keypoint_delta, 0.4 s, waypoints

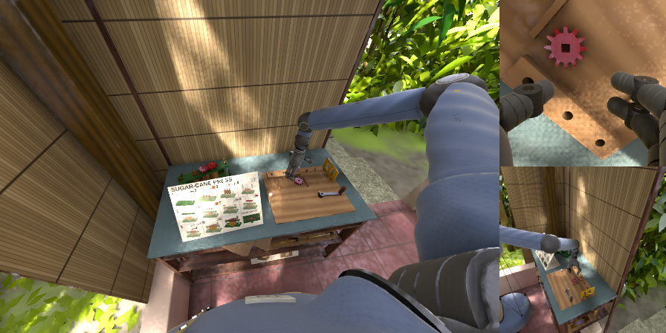R 270 774 688, 1 100 0, -62 0 -79, 59, tips 0 -42 176, 15 40 178, -15 40 178. Base. Head -13 46. Camera 870, 0 72 69, 100 0 0

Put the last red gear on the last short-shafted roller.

R545537499480499506521499492t500500500i500500500m500500500 B500500500 E501500
